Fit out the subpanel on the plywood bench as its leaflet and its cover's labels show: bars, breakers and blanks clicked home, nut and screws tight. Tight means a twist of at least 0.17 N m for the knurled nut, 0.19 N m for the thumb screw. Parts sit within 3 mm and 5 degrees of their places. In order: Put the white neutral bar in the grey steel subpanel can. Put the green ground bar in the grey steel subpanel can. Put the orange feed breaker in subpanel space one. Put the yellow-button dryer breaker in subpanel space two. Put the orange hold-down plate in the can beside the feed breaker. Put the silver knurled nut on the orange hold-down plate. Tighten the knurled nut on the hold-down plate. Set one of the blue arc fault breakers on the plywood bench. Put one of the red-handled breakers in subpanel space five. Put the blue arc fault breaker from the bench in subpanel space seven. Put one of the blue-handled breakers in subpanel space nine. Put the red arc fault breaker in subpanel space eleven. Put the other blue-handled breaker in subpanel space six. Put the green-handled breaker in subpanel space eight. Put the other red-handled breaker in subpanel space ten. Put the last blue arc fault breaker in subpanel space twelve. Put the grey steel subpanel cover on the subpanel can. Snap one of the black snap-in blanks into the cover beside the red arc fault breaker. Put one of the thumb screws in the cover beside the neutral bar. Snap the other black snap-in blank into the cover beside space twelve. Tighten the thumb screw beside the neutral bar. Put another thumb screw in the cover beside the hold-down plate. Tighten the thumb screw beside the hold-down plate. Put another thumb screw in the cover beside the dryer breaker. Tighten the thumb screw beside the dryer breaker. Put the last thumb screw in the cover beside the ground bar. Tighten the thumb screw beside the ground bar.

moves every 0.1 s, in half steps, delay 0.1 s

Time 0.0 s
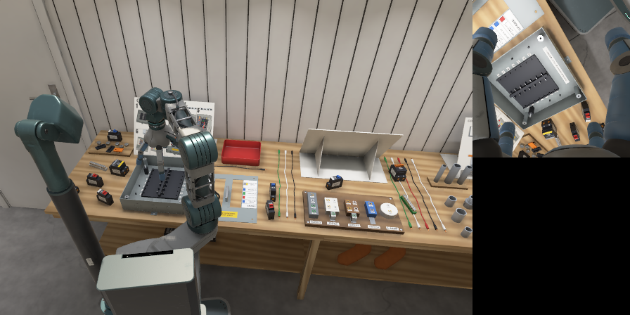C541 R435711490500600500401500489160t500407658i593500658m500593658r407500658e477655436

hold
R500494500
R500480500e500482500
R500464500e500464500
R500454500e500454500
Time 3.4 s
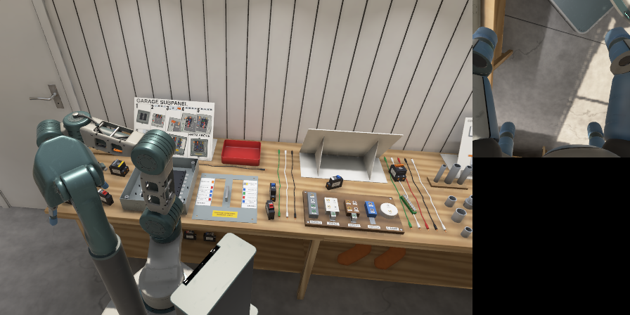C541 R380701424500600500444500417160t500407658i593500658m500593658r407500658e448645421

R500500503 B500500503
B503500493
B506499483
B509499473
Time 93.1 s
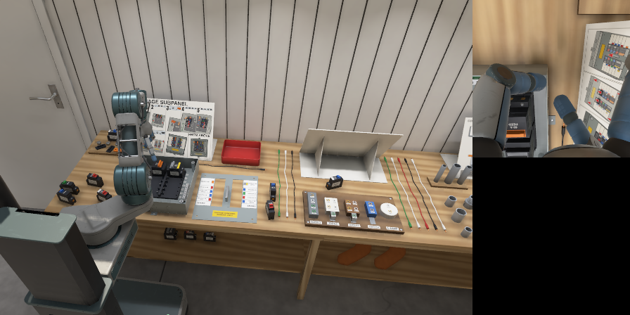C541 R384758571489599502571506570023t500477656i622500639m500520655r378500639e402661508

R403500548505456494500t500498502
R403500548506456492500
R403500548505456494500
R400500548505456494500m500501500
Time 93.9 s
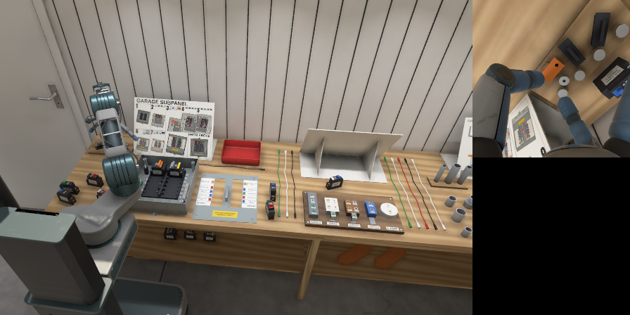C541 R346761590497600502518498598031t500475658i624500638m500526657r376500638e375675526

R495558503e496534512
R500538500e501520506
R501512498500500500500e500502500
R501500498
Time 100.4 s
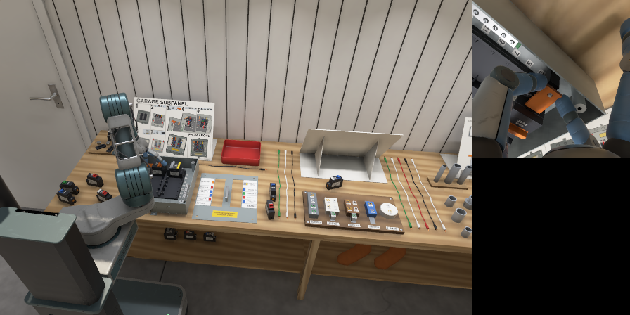C541 R393772550516599502513496599022t500479657i607500650m500520657r393500650e398659499

R500500500
R500496500
hold
hold
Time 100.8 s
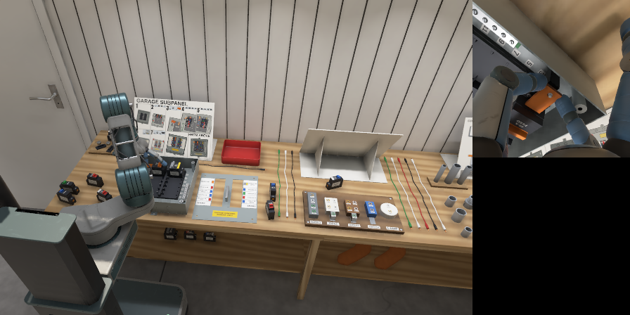C541 R393772550516599502513496599022t500479657i607500650m500521657r393500650e399659498

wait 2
Rt500503499i500500501r500500501
R499498502t500501500m500498499
Rt500499500i499500500m500501500r501500500
Rt500498500i500500499m500503500r500500499
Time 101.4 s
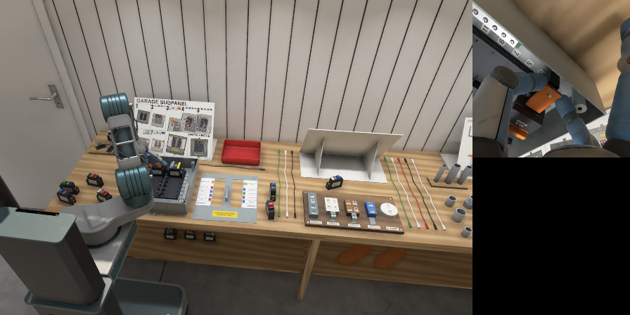C541 R393772550516599502513496599023t500479658i607500651m500521657r393500651e398659498

R500500500t500496499i500500499m500505500r500500499
hold
Rt500498500
Rm500504501
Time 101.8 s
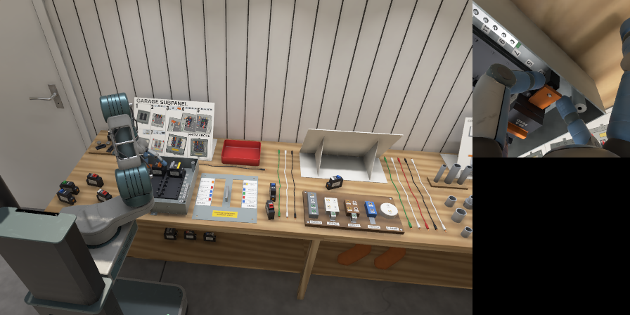C541 R393771550516599502513496599028t500475657i607500650m500523656r393500650e398659498

Rm500505501
Rm500505502
Rm500506502
R499494502
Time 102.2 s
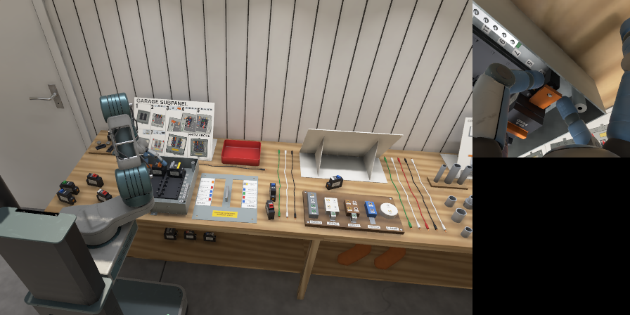C541 R393771550516599502513496599029t500475657i607500650m500523656r393500650e398659498

R499488502m500506502
R499474502m500506502
R500460500
R501466498t500499500i505500497m500500501r495500497
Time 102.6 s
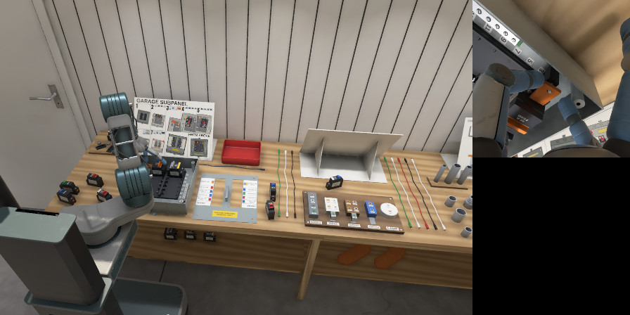C541 R393767550515599502513496599035t500475657i607500650m500529658r393500650e399656496

R501484498i511500493m500498499r489500493
Ri512500492m500497499r488500492
Ri511500492r489500492
hold
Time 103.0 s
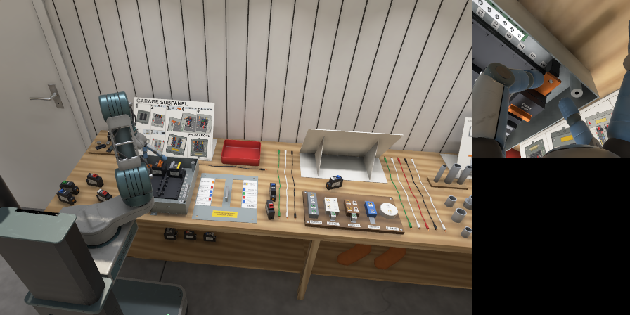C541 R393764550515599502513496599034t500474657i617500644m500527658r383500644e400656495

Ri505500496r495500496
hold
R500502500
Ri501500499r499500499
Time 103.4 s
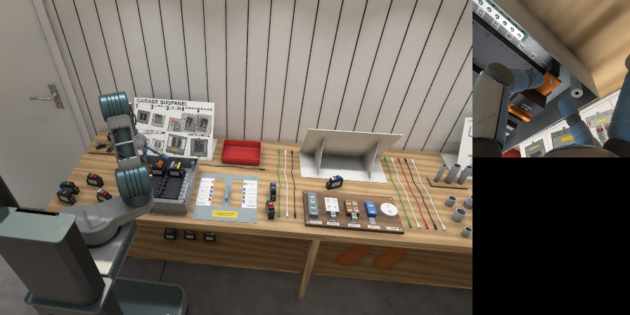C541 R393764550516599502513496599034t500474657i624500638m500527657r376500639e400656495

hold
hold
R503500500500514503500t500508500m500492500
R504500501499528504500t500511500m500488500
R504500501498534506500t500507500m500493500
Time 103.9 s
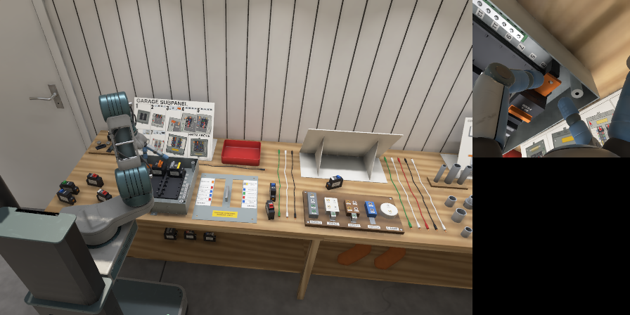C541 R393764550515599501520496598026t500478657i624500638m500523658r376500638e400656496

R504502501498532506500t500503498i497500503m500494497r503500503
R504502501496530505500t500503500i500500501m500496500r500500501
R502504501496526505500t500502499i499500501m500496498r501500501
R500508500t500503499i497500502m500495498r503500502
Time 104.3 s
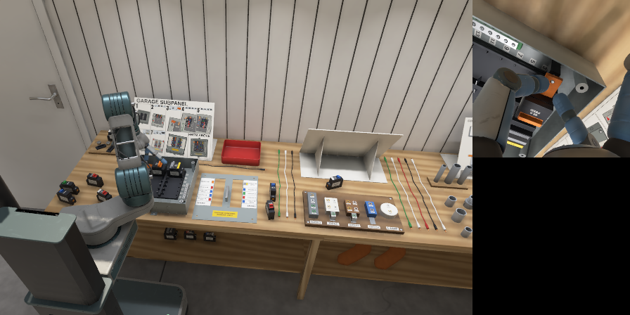C541 R394765550511599496542499591012t500484657i623500639m500515657r377500639e402657498

R501512498500504500500t500501501i501500499m500499501r499500499
R500514500t500501500i500500499m500499500r500500499
R499514502t500502499i495500504m500498499r505500504
R500508500t500501500i501500499m500499500r499500499
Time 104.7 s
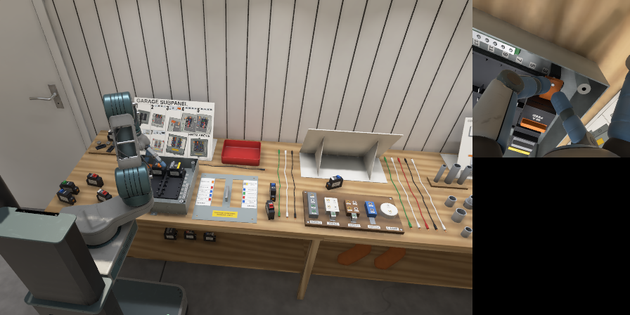C541 R394767550510599495546499589007t500486657i622500639m500513656r378500639e401658499

Rt500502500i498500502m500497499r502500502
Ri496500503m500497499r504500503
Rt500499500i502500498m500501500r497500498
Rt500498501i504500496m500504502
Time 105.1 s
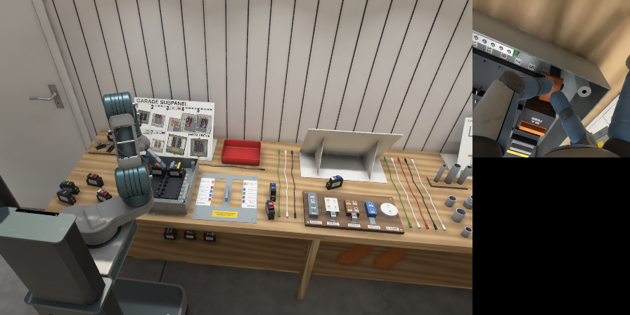C541 R394768550510599495546499589002t500488656i619500642m500510655r381500642e401658499

R500504500i505500496
R500508500r498500498
R500510500499500502500m500501501
R500510500
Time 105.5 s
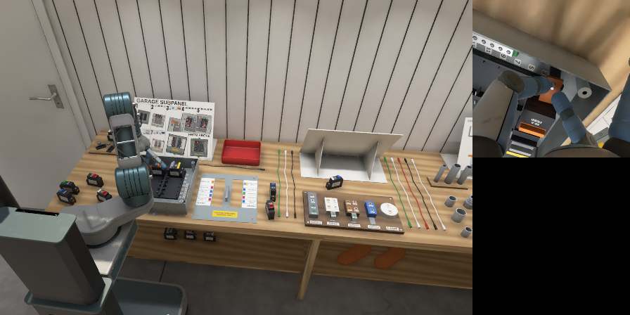C541 R394769550510599495546500589008t500486657i624500638m500514657r376500638e401658500

R500510500
R500510500
R500510500
R500498500
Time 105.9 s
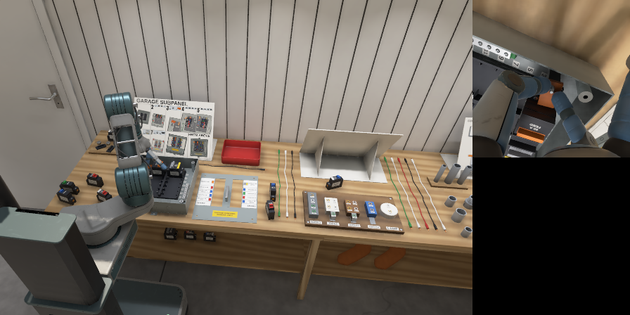C541 R394771550509599495546500589008t500486657i624500638m500514657r376500638e401659501

hold
hold
hold
hold
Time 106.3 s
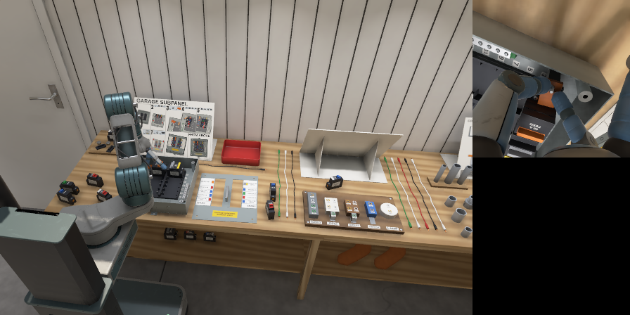C541 R394770550509599495546500589009t500486657i624500638m500514658r376500638e401659501

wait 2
R500500500502504501500
R500500500503514500500
R501500498501524498500
R500500500501518498500
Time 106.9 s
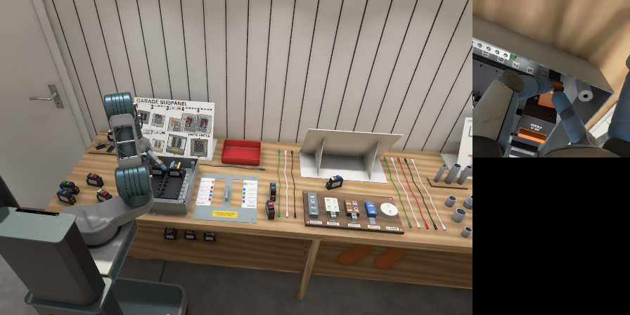C541 R394770550509599495552499586009t500486657i624500638m500514658r376500638e401659501

R499498502
R500488500
R500476500t500494500m500506500
R500466500t500487500m500512500
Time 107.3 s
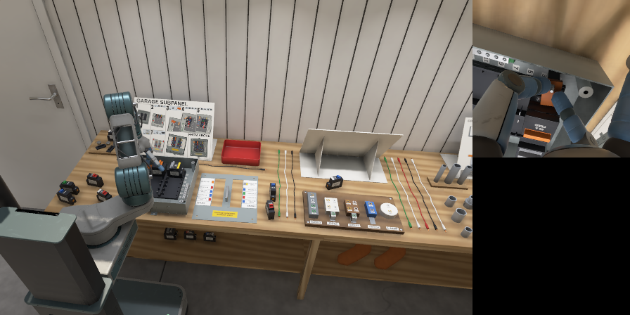C541 R394769550509599495556499583009t500486657i624500638m500514658r376500638e402658499

R500464500
R500476500t500493500
hold
hold
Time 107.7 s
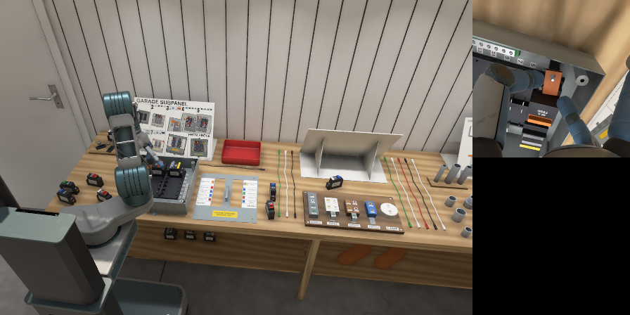C541 R394763550509599496556499583033t500474657i624500638m500525658r376500638e402656497

hold
hold
R500506500499488502500t500511500m500488500
R500512500499476502500
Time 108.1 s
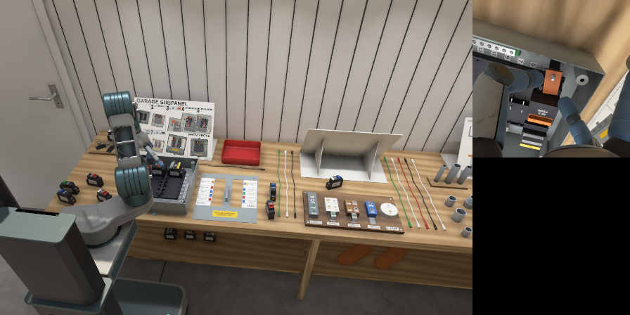C541 R394763550509599495553499584029t500476657i624500638m500524658r376500638e402656497

R501514498497482500500t500506500m500494500
R500514500t500504498i497500502m500493497r502500501
R499516502500498500500t500503500i501500500m500498500r500500499
R500516500t500503499i499500501m500495498r501500501
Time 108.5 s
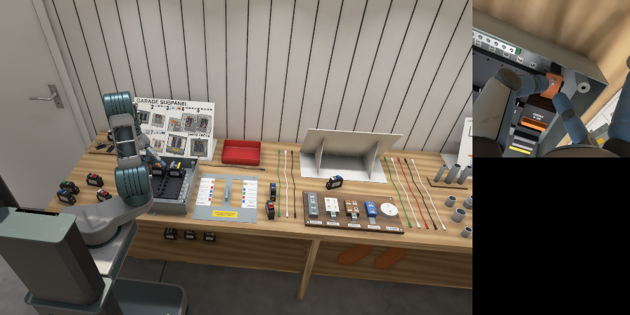C541 R394767551509599495546500589010t500485657i622500639m500514656r377500639e402657499

Rt500502499i495500504m500495498r504500503
Rt500499500i501500499m500501500r499500500
R500500500t500501500i500500501m500498499r501500501
Rt500502500i496500503m500498499r505500504
Rt500503499i493500505m500497499
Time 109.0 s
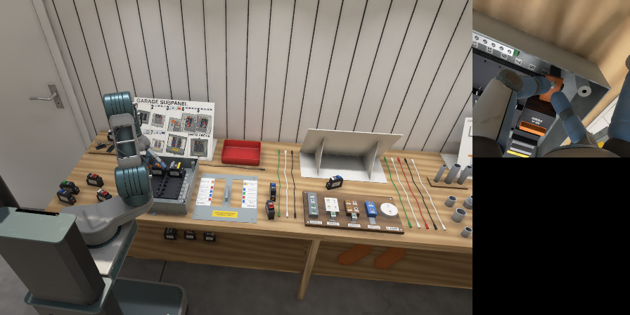C541 R394768550509599495546500589006t500486656i622500640m500512656r378500640e401658499

R500504500i493500505r507500505
R500508500i493500505r507500505
R500510500m500499500r506500504
R500510500i496500503r505500503
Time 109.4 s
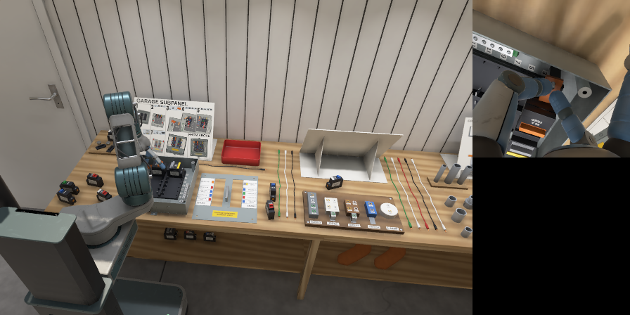C541 R394769550509599495546500589002t500488656i613500646m500509655r386500646e401658500

R500510500t500498501i511500491m500503501r489500492
R500510500t500498502i511500492m500506503r490500493
R498510499t500498502m500506503r491500493
R500510500t500499500i504500497m500499500r496500497
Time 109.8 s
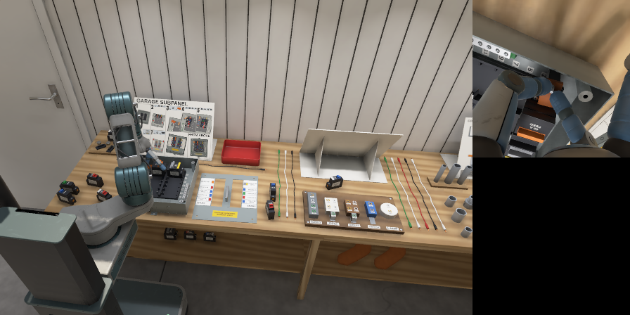C541 R394771550509599495546500589005t500488656i621500641m500512656r379500641e401659501

R500498500t500501499i497500503m500496498r503500502
Rr507500505
Ri494500505m500496498
Rm500497499r507500505
